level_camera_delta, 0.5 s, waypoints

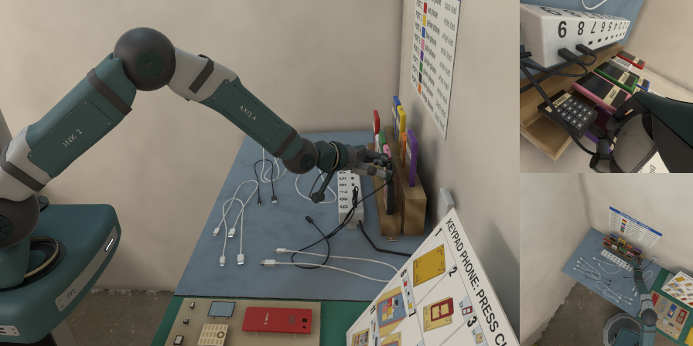R 254 459 829, 91 31 -26, 25 7 96, 10, tips 18 30 106, 17 66 108, 6 43 74. Base. Camera 606, -5 46 89, 99 11 0

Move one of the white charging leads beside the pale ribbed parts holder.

R462490511500496500499t500501500i500498500m500500500 B500500500
